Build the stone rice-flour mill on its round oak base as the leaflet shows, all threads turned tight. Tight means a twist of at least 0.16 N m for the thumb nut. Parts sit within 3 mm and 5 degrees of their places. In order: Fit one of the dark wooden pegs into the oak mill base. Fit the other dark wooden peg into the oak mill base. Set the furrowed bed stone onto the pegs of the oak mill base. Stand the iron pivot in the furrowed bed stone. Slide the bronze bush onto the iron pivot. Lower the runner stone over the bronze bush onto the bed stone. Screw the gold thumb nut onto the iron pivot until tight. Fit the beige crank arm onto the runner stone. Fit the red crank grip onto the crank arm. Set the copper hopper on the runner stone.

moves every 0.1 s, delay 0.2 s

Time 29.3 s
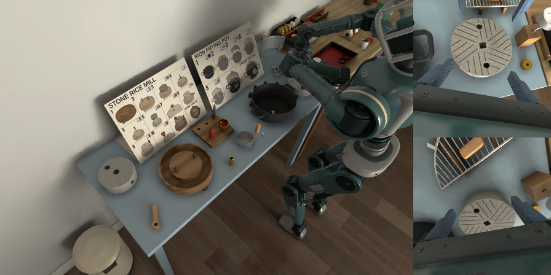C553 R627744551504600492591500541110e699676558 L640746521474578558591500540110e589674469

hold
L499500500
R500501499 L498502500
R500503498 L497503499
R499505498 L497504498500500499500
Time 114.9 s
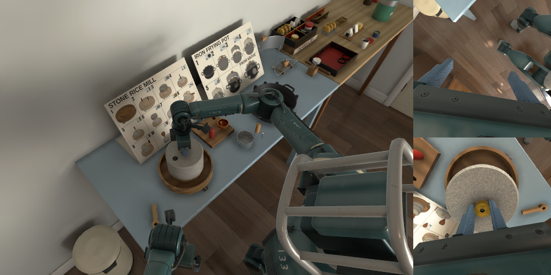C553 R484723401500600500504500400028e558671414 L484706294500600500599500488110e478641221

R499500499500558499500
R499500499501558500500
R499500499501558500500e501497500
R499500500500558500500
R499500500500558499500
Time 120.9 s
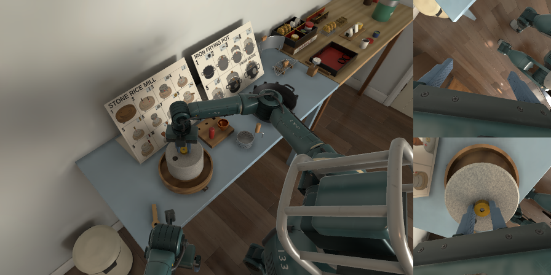C553 R483723401500600500598500481028e558672414 L484706294500600500599500488110e478641221

R500500499500559500500
R500500499500558500500
R500500499500558500500
R500500499500558499500e499496499
R500500499500558500500
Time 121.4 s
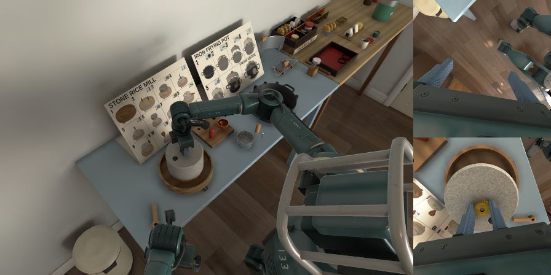C553 R484723401499600500528500404028e558672414 L484706294500600500599500488110e478640221

R500500500500559500500
R500500500500559500500
R500500500500559500500
R500500500500555500500
R500500500500542500500
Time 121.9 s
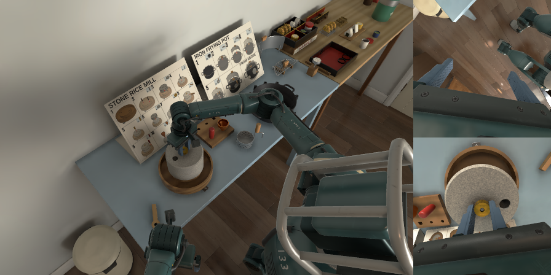C553 R483723401499600500428500431028e558671414 L484706294500600500599500488110e478641221

R500500500500528499500
R500500500500521499500
R501500499500519500500
R501500499500519500505
R500500500500522499500
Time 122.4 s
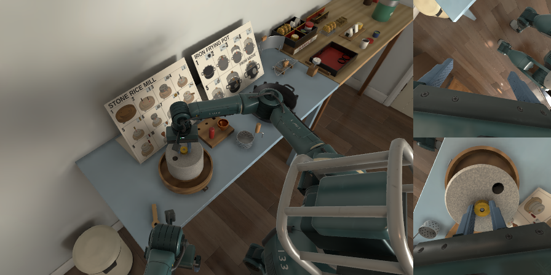C553 R483723401500600500400500495028e558671414 L484706294500600500599500488110e478641221

R500500500500535499500
R500500500500549500500e500498500
R501500500500557500500
R501500499500554499500
R500500499500534499500
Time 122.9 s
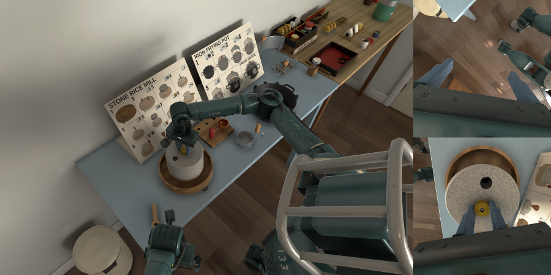C553 R483723401499600501415499552028e558671414 L484706294500600500599500488110e478641221

R500500499499513500500
hold
hold
R500500499500495500513
R500500499500488500500
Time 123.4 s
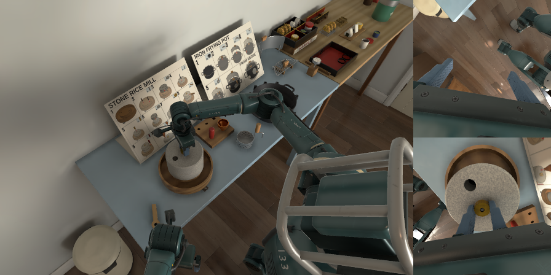C553 R484723401500600501453499588028e558671414 L484706294500600500599500488110e478640221

R500500499499470500500
R500500500499452500500
R500500501500444500500
R500500501500442500500e501497500
R500500500499441500500
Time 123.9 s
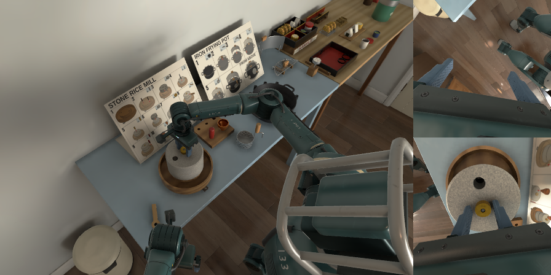C553 R484723400500600500420500560041e558671414 L484706294500600500599500488110e478640221

R500500500499442500500
R500500500500441501500
R500500500500441501500
R500500500500442500500
R500500500500442500500
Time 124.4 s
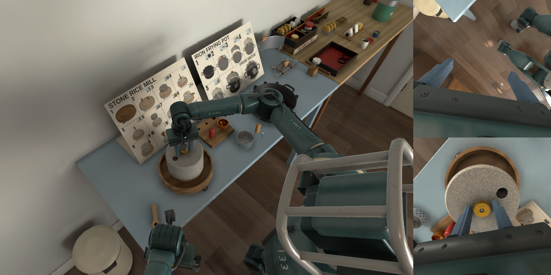C553 R484723401499600500410499456041e558671414 L484706294500600500599500488110e478641221

R500500500499441500500
R500500500499441500500
R500500500500442500500
R500500500500442501500e500496500
R500500500499442501500
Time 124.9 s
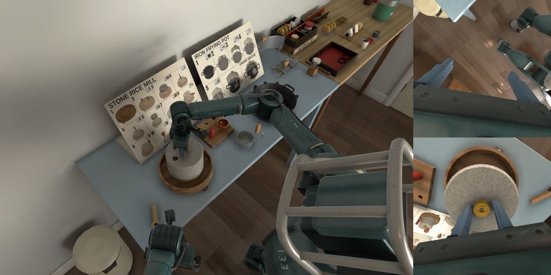C553 R484723401500600499498499400041e558672414 L484706294500600500599500488110e478641221

R500500500499442500500
R500501500500442500500
R500500500500441500500
R500499500500442500500
R500500500499442500500
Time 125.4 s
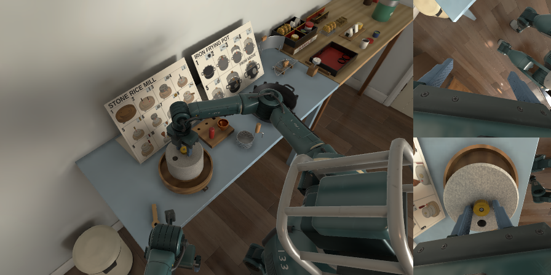C553 R484723401500600500588500452041e558672414 L484706294500600500599500488110e478641221

R500500500499441500500
R500500500499442500500
R500500500500442501500
R500500500500441501500
R500500500500441500500e501497500
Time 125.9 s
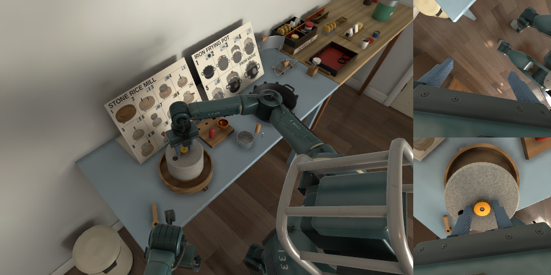C553 R484723401501600500583500556041e557672414 L484706294500600500599500488110e478641221

R500500500500446500500
R499500500500466500500
R500500500
R500500500500498500500
hold
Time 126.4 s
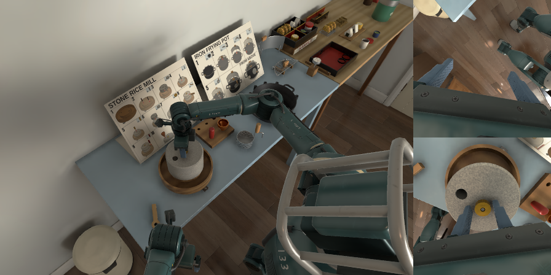C553 R484723401500600501503499600041e558672414 L484706294500600500599500488110e478641221

hold
R500500500500504500495
R500500500500511500500
R500500500500530500495
R500500500500549500500
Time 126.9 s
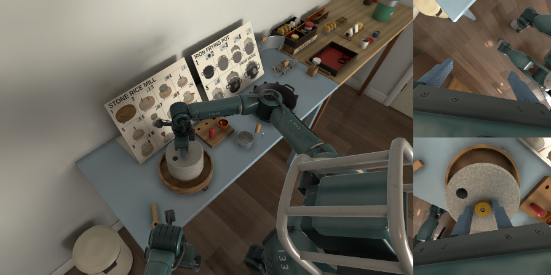C553 R484723401500600501503499600036e558672414 L484706294500600500599500488110e478641221

R500500500500557499495
R500500500500558499500
R500500499500558500500
R501500499501558500495e500496500
R501500499501559499500
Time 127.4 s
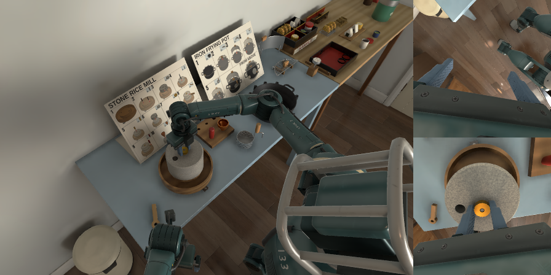C553 R483723401501600500577500564029e557672414 L484706294500600500599500488110e478641221

R500500499500558499500
R500500499500558499500
R500500499500558499500
R501500499500559500500
R501500499500559500500
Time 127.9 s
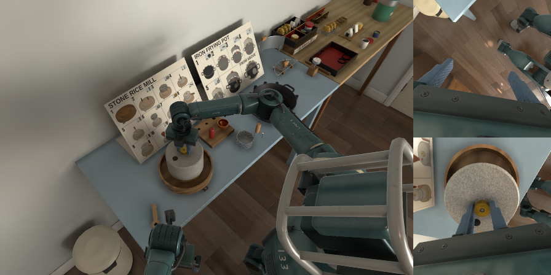C553 R483723401500600500592500462029e558672414 L484706294500600500599500488110e478641221

R500500499500558499500
R500500499499558499500
R500500499499559500500
R500500499500558500500e500498500
R500500499500559500500
